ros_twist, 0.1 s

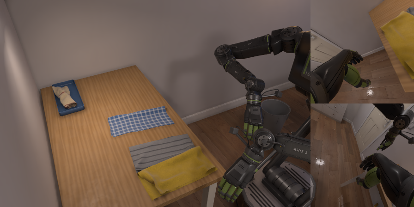R 359 -31 856, 8 11 -99, 57 81 14, 34, tips 15 22 124, 21 71 125, 4 72 125, -12 72 121, -27 74 110. L 622 136 857, 0 -4 -100, -97 -23 1, 70, tips 15 -4 124, 21 -89 125, 4 -89 125, -13 -90 122, -28 -90 109. Base. Camera 1079 538 1672, -32 -73 -60, -90 42 -4

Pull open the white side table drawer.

right_twist: {linear: {x: 0.033, y: -0.161, z: -0.018}, angular: {x: 0.19, y: -0.21, z: -0.56}}
right_gripper: {position: 0.034}
right_thumb: {thumb_x: 0.000, thumb_y: 0.000, thumb_z: 0.000}
right_index: {index_x: 0.000, index_y: 0.000, index_z: 0.000}
right_middle: {middle_x: 0.000, middle_y: 0.000, middle_z: 0.000}
right_ring: {ring_x: 0.000, ring_y: 0.000, ring_z: 0.000}
right_little: {little_x: 0.000, little_y: 0.000, little_z: 0.000}
left_twist: {linear: {x: -0.002, y: -0.049, z: -0.003}, angular: {x: -0.01, y: -0.01, z: -0.41}}
left_gripper: {position: 0.070}
left_thumb: {thumb_x: 0.000, thumb_y: 0.000, thumb_z: 0.000}
left_index: {index_x: 0.000, index_y: 0.000, index_z: 0.000}
left_middle: {middle_x: 0.000, middle_y: 0.000, middle_z: 0.000}
left_ring: {ring_x: 0.000, ring_y: 0.000, ring_z: 0.000}
left_little: {little_x: 0.000, little_y: 0.000, little_z: 0.000}
cmd_vel: {linear: {x: 0.000, y: 0.000}, angular: {z: 0.00}}
